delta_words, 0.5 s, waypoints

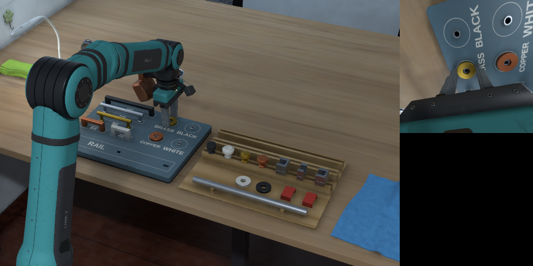R -109 1149 1687, 1 100 0, -43 0 -90, 41. Camera 1935, -1 58 81, 100 2 0

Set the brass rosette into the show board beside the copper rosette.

R down 1 tipaway 0 open 17
